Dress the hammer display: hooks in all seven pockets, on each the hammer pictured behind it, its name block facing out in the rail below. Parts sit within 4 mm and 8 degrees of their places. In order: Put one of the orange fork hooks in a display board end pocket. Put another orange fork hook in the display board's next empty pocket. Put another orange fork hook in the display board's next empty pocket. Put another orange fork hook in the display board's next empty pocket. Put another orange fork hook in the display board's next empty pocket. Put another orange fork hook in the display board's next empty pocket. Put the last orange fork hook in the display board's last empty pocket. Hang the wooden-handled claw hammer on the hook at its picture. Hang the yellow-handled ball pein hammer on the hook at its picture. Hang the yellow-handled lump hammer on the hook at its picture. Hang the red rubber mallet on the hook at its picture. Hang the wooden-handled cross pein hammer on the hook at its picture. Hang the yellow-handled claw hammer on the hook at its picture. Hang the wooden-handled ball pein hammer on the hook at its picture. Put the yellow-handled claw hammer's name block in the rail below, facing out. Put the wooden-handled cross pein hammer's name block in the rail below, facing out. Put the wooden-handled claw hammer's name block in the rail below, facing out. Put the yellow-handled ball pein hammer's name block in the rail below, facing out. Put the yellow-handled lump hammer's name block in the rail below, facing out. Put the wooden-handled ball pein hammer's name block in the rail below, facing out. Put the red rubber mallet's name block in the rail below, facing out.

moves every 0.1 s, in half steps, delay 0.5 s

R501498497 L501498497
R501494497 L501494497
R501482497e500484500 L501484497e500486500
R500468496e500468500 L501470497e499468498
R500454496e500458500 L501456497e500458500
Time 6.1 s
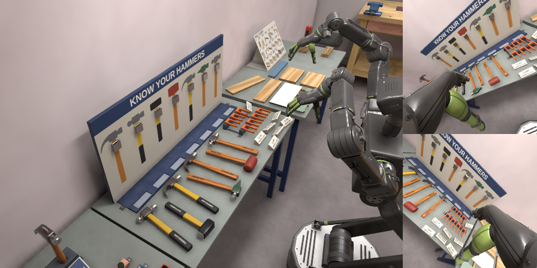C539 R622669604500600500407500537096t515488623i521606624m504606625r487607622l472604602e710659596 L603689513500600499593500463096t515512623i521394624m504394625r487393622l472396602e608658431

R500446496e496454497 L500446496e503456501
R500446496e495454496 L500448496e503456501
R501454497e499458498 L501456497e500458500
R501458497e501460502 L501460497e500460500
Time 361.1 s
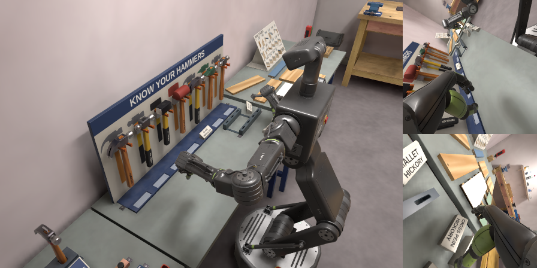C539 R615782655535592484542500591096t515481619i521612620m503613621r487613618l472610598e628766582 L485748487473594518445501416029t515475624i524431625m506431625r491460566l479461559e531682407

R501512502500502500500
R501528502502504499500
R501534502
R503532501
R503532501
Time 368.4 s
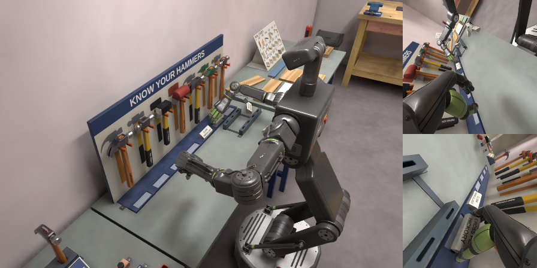C539 R520785647466592520448499415096t516490624i521604625m504601626r487598621l473596607e610743622 L485749487473594518445501416029t515475624i524431625m506431625r491460566l479461559e531681407

R504498500
hold
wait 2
R504504495501500506500
R507512492502500512500
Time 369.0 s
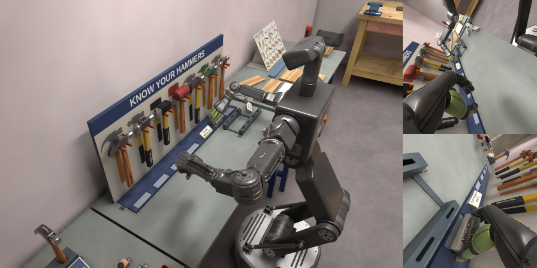C539 R520786647466592520447499415096t515490624i521604625m504601626r487598621l472596607e610743622 L485749487473594518445501416029t515475624i524431625m506431625r491460566l479461559e531681407

R510516493505500513500t502530504
R508514498506500512500
R504510500
R502506499
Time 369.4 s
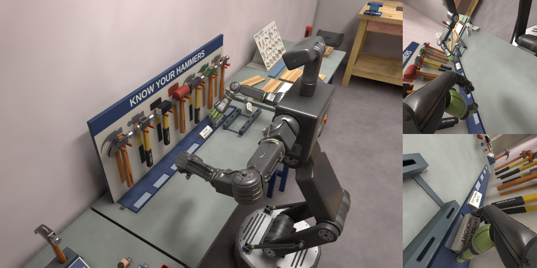C539 R520786647464591520447498415096t514490624i521604625m504601626r487598621l472596606e611744622 L485749487473594518445501416029t515475624i524431625m506431625r491460566l479461559e531681407

R504504498499500498500
R505502497497500495500
R501500502491498487500
R497502504488498481500
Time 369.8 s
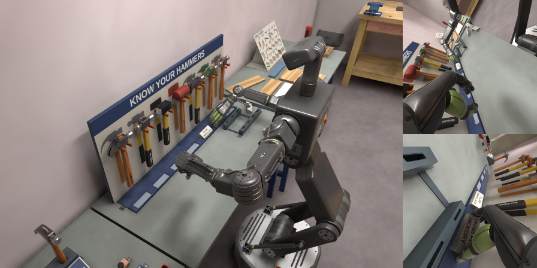C539 R521789646457587523448497415096t515490624i521604625m504601626r487598621l472596606e615747619 L485748487473594518445501416029t515475624i524431625m506431625r491460566l479461559e531681407

R499502503491500487500
hold
hold
Rt502522504i499487503m501492500
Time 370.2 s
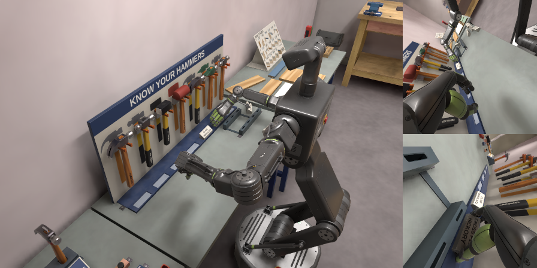C539 R521790646461590520448497415096t515490624i521604625m504601626r487598621l472596606e613746620 L485749487473594518445501416029t515475624i524431625m506431625r491460566l479461559e531681407

R503498501t501507502i500496501m500497500l500501500
Rt500499500i500501500m500501500r500501500
R503498501t500497498i500503499m500504500r500504500l500503499
R503498501500500500500t500496498i500505498m501506500r500506500l500504498
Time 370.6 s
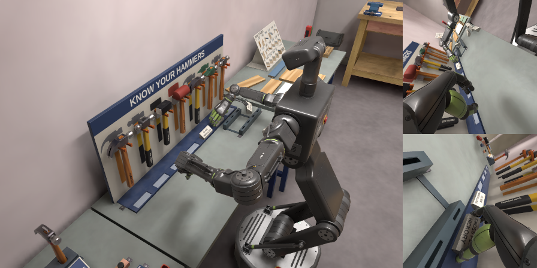C539 R521790646467593517448497415096t515490624i521604625m504601626r487598621l472596606e610744621 L485749487473594518445501416029t515475624i524431625m506431625r491460566l479461559e531681407

R504494500t500491495i500510495m500510496r500515496l500510494
R507478496t500495497
R511464494t500498499r500508497l500508495
R512462494i501505497
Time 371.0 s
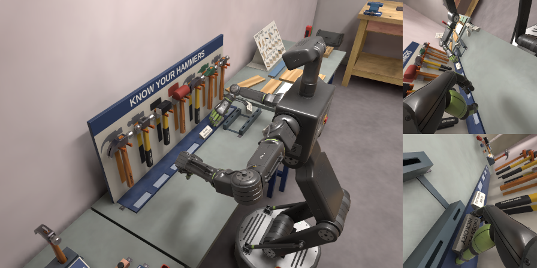C539 R521791646467593517448497415096t515487623i521606624m504603626r487599621l472598606e610744621 L485749487473594518445501416029t515475624i524431625m506431625r491460566l479461559e531681407

R512466494i501504498r501500500
R509474495l499503497
R505484497l499503497
R504492500
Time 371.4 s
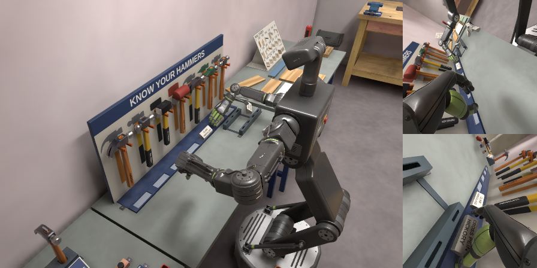C539 R522787645467593517447497415096t515481619i520611622m504612622r487613618l473605601e612744622 L485749487473594518445501416029t515475624i524431625m506431625r491460566l479461559e531681407

R504494500
hold
hold
hold
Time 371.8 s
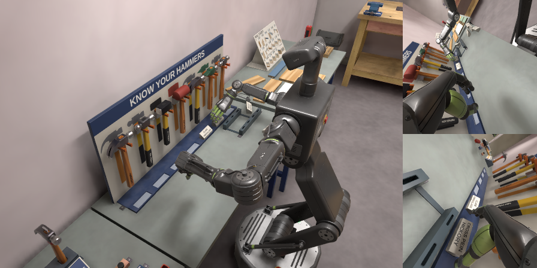C539 R524781644467593517448497415096t515482620i521612622m504613622r488613618l473608600e614743623 L485749487473594518445501416029t515475624i524431625m506431625r491460566l479461559e531681407

R524494499499502498500
R548488497
R575478497498504496500
R593474497497508495500
R605472497498508496500
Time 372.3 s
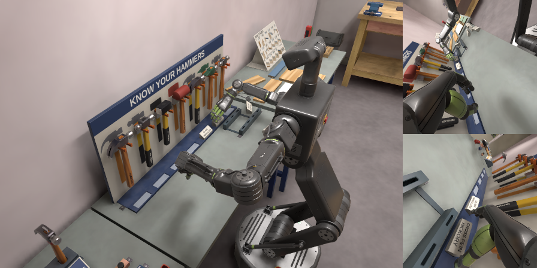C539 R524781644467593517448497415096t515482620i521612622m504613622r488613618l473608600e614743623 L485749487473594518445501416029t515475624i524431625m506431625r491460566l479461559e531681407

R608472496498506496500
R611472497498506496500
R611476497496508497500e603484485
R613480496499508498500e602482474
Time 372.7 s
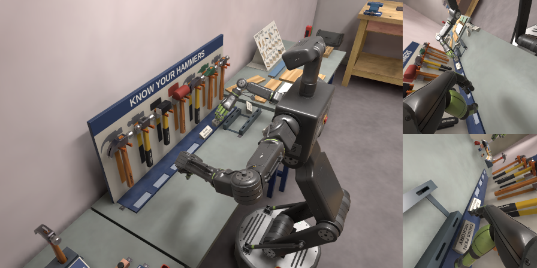C539 R536778643470594517445498416096t515482620i521612622m504613622r488613618l473608600e629744624 L485749487473594518445501416029t515475624i524431625m506431625r491460566l479461559e531681407

R614484497500506500500e599480464
R614486499500506500500e592480457
R614490497500506500500e582488446
R614494497502506499500e574494434
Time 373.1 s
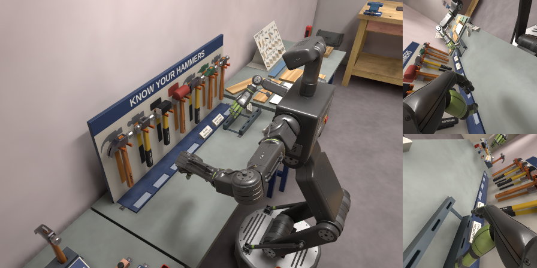C539 R559772643473595518441498420096t515482620i521612622m504613622r488613618l473608600e652741623 L485748487473594518445501416029t515475624i524431625m506431625r491460566l479461559e531682407

R614496499503506501500
R613500500503506501500
R615508501504506503500
R613514500504506503500
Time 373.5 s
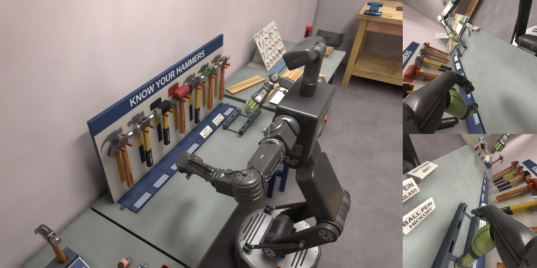C539 R584769642473595519437498423096t515482620i521612622m504613622r488613618l473608600e672738613 L485748487473594518445501416029t515475624i524431625m506431625r491460566l479461559e531682407

R606522499504506503500
R581540501504504503500
R552552500
R525554501500502500500
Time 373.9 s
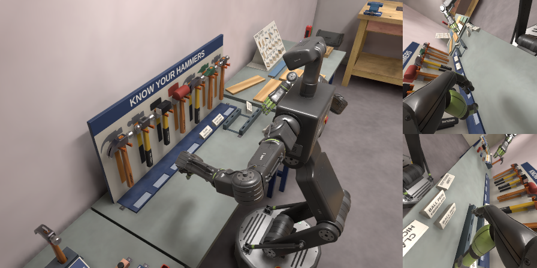C539 R608768641473594522434498425096t515482620i521612622m504613622r488613618l473608600e685737596 L485748487473594518445501416029t515475624i524431625m506431625r491460566l479461559e531682407

R508546503500502500500
R499528503
hold
hold
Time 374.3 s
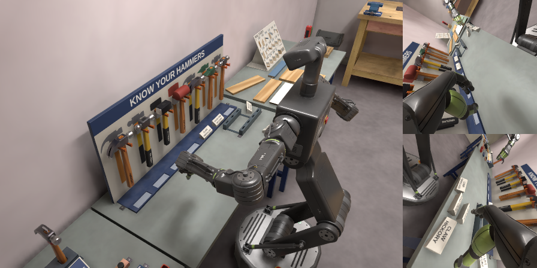C539 R627774641470592526432498427096t515482620i521612622m504613622r488613618l473608600e689737584 L485748487473594518445501416029t515475624i524431625m506431625r491460566l479461559e531682407

hold
hold
hold
R496500502
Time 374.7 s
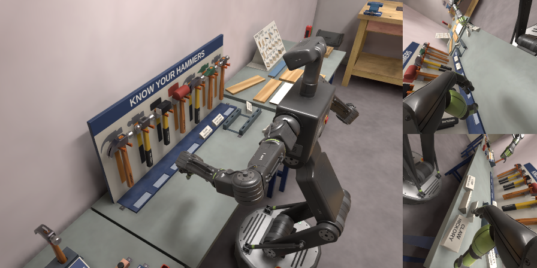C539 R629782641470592526431498428096t515482620i521612622m504613622r488613618l473608600e688739582 L485748487473594518445501416029t515475624i524431625m506431625r491460566l479461559e531682407

hold
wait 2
R496512502
R495526503
R496532502
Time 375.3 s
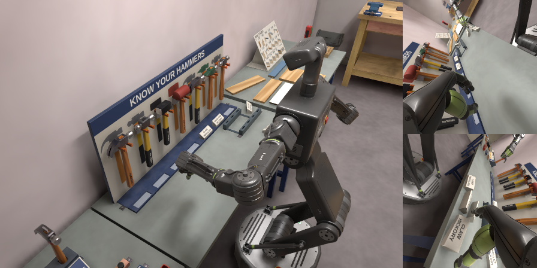C539 R629782641470592526431498428096t515482620i521612622m504613622r488613618l473608600e688739582 L485748487473594518445501416029t515475624i524431625m506431625r491460566l479461559e531682407

R498532501
R498532501502500499500
R500528500
R500516500
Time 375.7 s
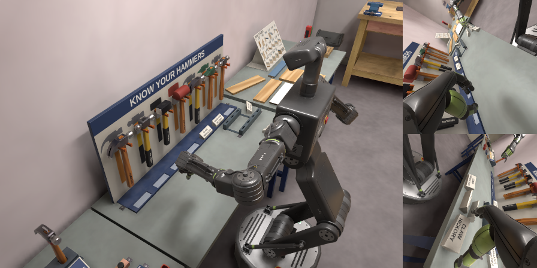C539 R628785642470592526431498428096t515482620i521612622m504613622r488613618l473608600e687740583 L485748487473594518445501416029t515475624i524431625m506431625r491460566l479461559e531682407

hold
hold
hold
Rt500512505i500484504m500489504r500489504l500489506
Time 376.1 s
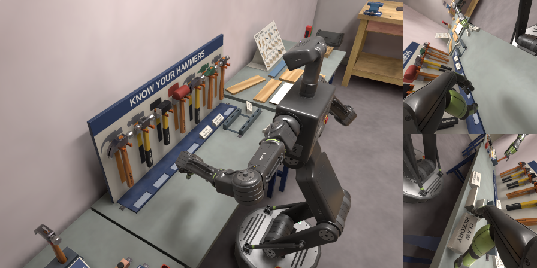C539 R628792642471592527431499428096t515482620i521612622m504613622r488613618l473608600e686742582 L485748487473594518445501416029t515475624i524431625m506431625r491460566l479461559e531682407

Ri500484504
Rt500511503i500490502m500490502r500491503l499495503
Rt501500500i500504499m500494501r500493501l499500500
Rt501500499m500495500r500494500
Rt500506502i500499500m500499500l500501500
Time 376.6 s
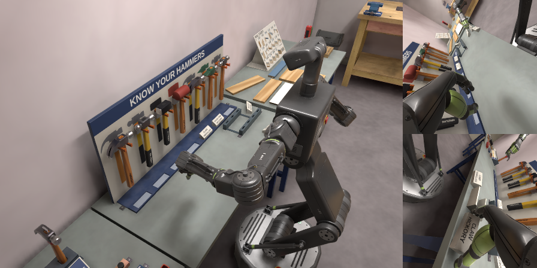C539 R628792642471592527431499428096t515484621i521608623m504610623r488611619l473604602e685742582 L485748487473594518445501416029t515475624i524431625m506431625r491460566l479461559e531682407

Rt499509503i500495501m500499500
Rt500510503i500496501
hold
hold
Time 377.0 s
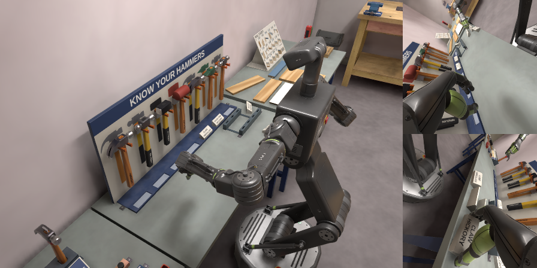C539 R628792642471592527431499428096t515485622i521604625m504599625r488599622l473595607e685742582 L485748487473594518445501416029t515475624i524431625m506431625r491460566l479461559e531682407

R499500503t501505501i500499500
R501498502t500499500i500501500
R502496504t499497498i500502499m500502500r500502500l500502499
Rt499495497i500505498m500505500r500505500l500503498
Rt499495497i500507497m500506500r500505500l500504498
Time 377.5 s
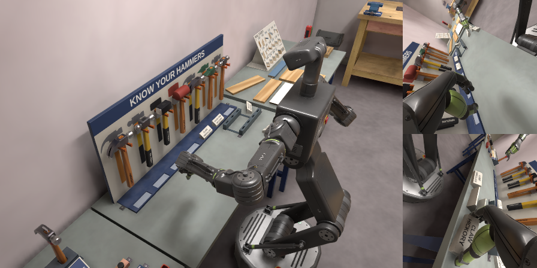C539 R628792642471592527431499428096t515486622i521602625m504598625r488597621l472597606e686742582 L485748487473594518445501416029t515475624i524431625m506431625r491460566l479461559e531682407

Rt500497499i500506498
Rt501502501i500507497m500508498r500510498l500506496
Rt501504502l500504497
Rt501507503i500494501m500494500r500494501l500498501
Rt500513504m500488501l500494504
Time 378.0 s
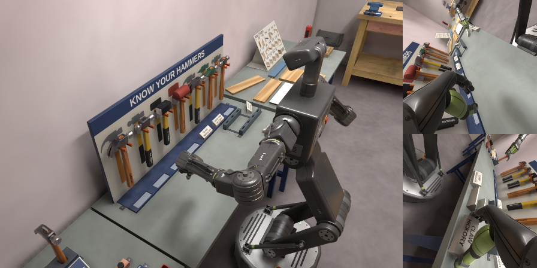C539 R629792642471592527431499428096t514482620i521602625m504602625r488601621l472599605e686742582 L485748487473594518445501416029t515475624i524431625m506431625r491460566l479461559e531682407

Ri500496500
Rt501500500i500503499m500499501r500496500l500496502
Rt501509502i500497501m500499501
Rt501520504i500491502m500495500
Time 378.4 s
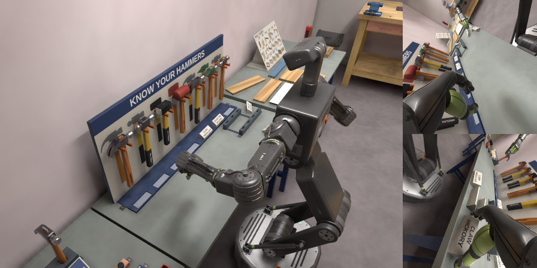C539 R629792642471592527431499428096t515483620i521606624m504609624r488610620l472605601e686742582 L485748487473594518445501416029t515475624i524431625m506431625r491460566l479461559e531682407

Rt501530504i500486503m500492500
Rt501527503i500484503m500492500
Rt501532504i500478501m500485499r500494500l500495503
Rt501530504
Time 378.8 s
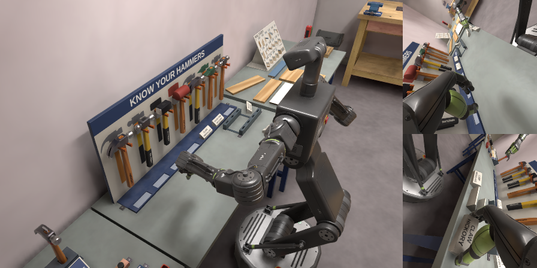C539 R629792642471592527431499428096t515486622i521601626m504599625r488598622l472598606e686742582 L485748487473594518445501416029t515475624i524431625m506431625r491460566l479461559e531682407

Rt501531504i499480501
R499496503i499485501
R499478503
R501458502
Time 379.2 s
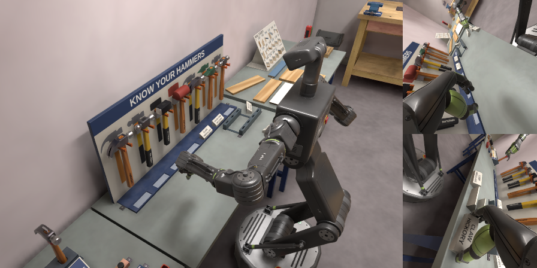C539 R629792642471592527431499428094t515490623i521600626m504599625r488596622l472597606e686742582 L485748487473594518445501416029t515475624i524431625m506431625r491460566l479461559e531682407

R500442500t500531504i500483502m500487500
R495436498
R479440490496498497500
R458450484495498496500
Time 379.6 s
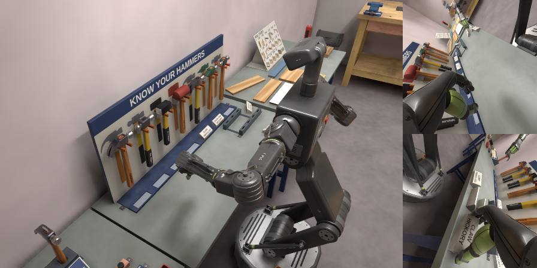C539 R629790642471592527431499428094t515489623i520598625m504598625r488591622l472593608e686741582 L485748487473594518445501416029t515475624i524431625m506431625r491460566l479461559e531682407

R430464469495496494500i500481502m501485500
R407476456492496493500
R393484445491496491500
R386488437491494491500
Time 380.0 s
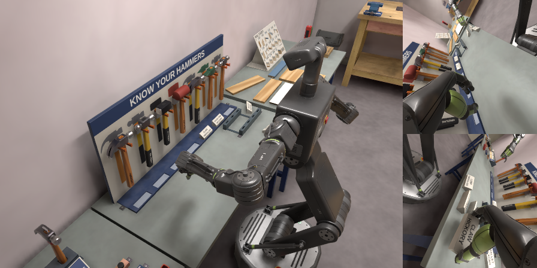C539 R627777641471592526431499427094t515489623i521599625m504599625r488591622l472593608e689738584 L485748487473594518445501416029t515475624i524431625m506431625r491460566l479461559e531682407

R386492433492494493500
R387494430493496495500
R389494429495496496500e431526554
R390494427496494497500e414534547
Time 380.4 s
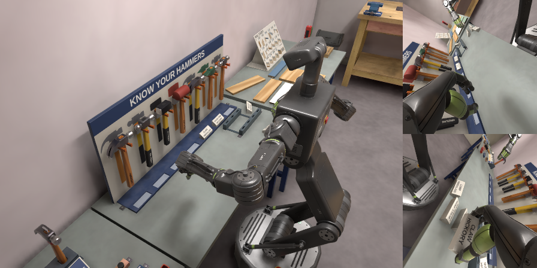C539 R609772632477595520433499426094t515489623i521598625m504599625r488591622l472592608e685739592 L485748487473594518445500416029t515475624i524431625m506431625r491460566l479461559e531682407

R391496424495494498500e400540538
R391496421e389546524
R393494420498496501500e382548507
R395494419498494501500e376542492
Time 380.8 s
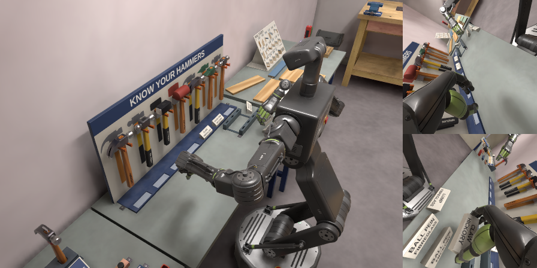C539 R585770616482597515436500423094t515489623i521598625m505599625r488591622l472592608e674742605 L485748487473594518445500416029t515475624i524431625m506431625r491460566l479461559e531682407

R397494418e376536479
R398494416499496503500e380530468
R401494414502494504500t499530504e386522462
R406492414503494505500e392514457
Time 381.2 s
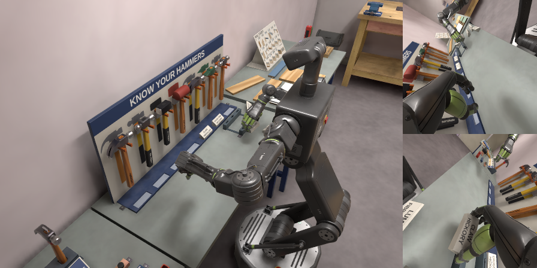C539 R562770599484598513438500421094t515489623i521598625m505599625r488591622l472592608e650752611 L485749487473594518445500416029t515475624i524431625m506431625r491460566l479461559e531682407

R406492411504496507500
R406492411502496508500e405488477
R407490408503496510500e404464507
R411490411505496509500t501529505e403450517
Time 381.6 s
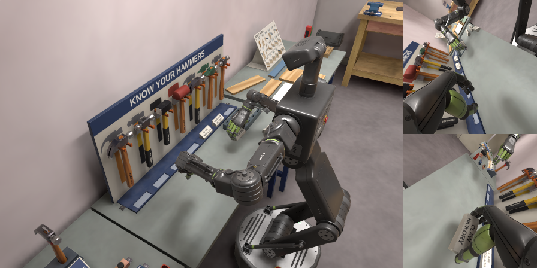C539 R540769581483598513441501419094t515489623i521598625m505598625r488591622l472592608e624758605 L485749487473594518445501416029t515475624i524431625m506431625r491460566l479461559e531682407

R411492411506496511500e403454492
R413492410504496512500e413468458
R421490417504496512500e426474444
R434490429504496512500e435464462
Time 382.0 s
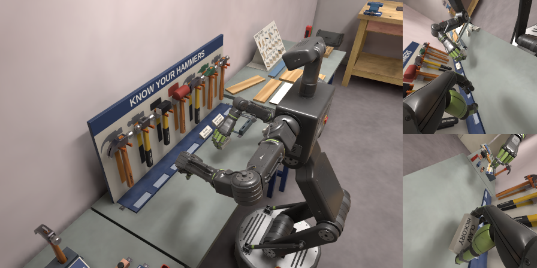C539 R519768561478596515444501417095t514489623i521598625m505598625r488591622l472592608e602755600 L485749487473594518445501416029t515475624i524431625m506431625r491460566l479461559e531682407

R451492449503498510500e448460486
R466494470501498506500e461466495
R484498486t501529505i499482502m499486501e480480497
R496498497499500503500
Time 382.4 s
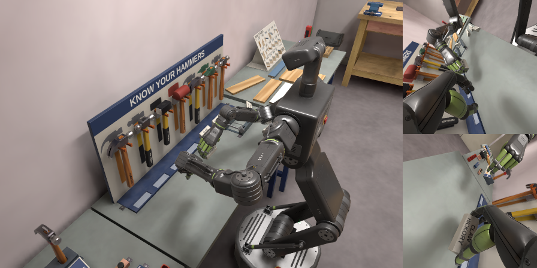C539 R499766543471594519446501416096t515488623i521598625m505598625r488591622l472592608e582747594 L484749487473594518445501416029t515475624i524431625m506431625r491460566l479461559e531682407

hold
R504498500
hold
B501505500
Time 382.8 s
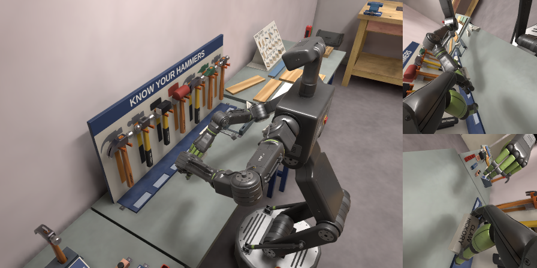C539 R491765535467592521447500415095t515488623i521598625m504598625r488591622l472592608e574740592 L485748487473594518445501416029t515475624i524431625m506431625r491460566l479461559e531682407

B503512500
R499498498 B504521500
B506529500
B508538500
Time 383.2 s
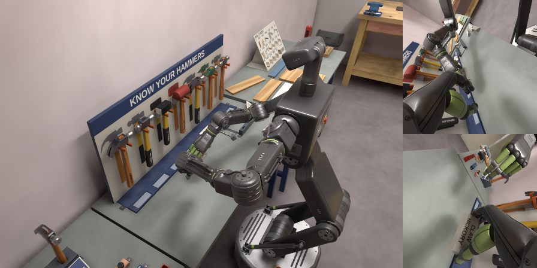C539 R491765535467592521447500415095t516488623i521598625m504598626r488591622l472592608e574740592 L485749487473594518445501416029t515475624i524431625m506431625r491460566l479461559e531681407

Rt499528505i500481502m501486500 B509544500
B509548500
B510552500
B511554500
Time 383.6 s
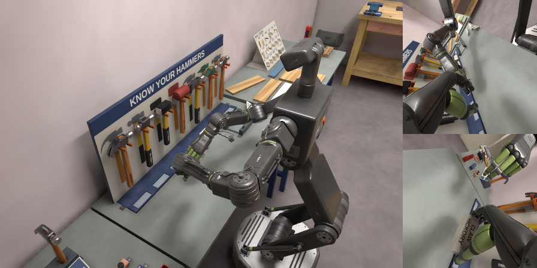C539 R485765529466592520447499415095t516488623i521598625m504598626r488591622l472592608e568740585 L479748481473594518445500416029t515475624i524431625m506431625r491460566l479461559e525681402

B512555500
B512555499
B511553499
B510549500
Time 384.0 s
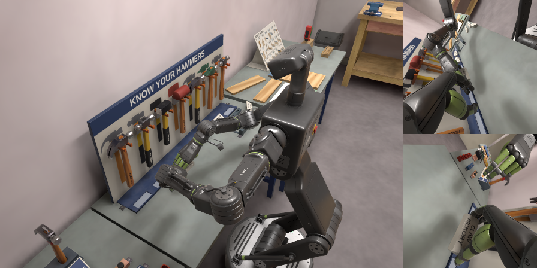C539 R470765513466592521447500415096t515487623i521597626m504597626r488591622l472592608e554740570 L464749465473594518445501416029t515475624i524431625m506431625r491460566l479461559e510681386

B509545500
B508538500
B506532500
B505524500
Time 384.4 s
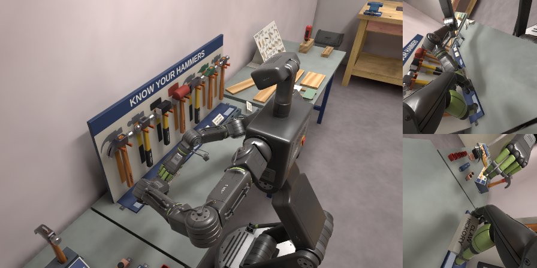C539 R453765496467592521447500415096t515487623i521597626m504597626r488591622l472592608e537740553 L447749448473595519445501416029t515475624i524431625m506431625r491460566l479461559e493681369

B503516500
hold
hold
Rt500528505m500487500
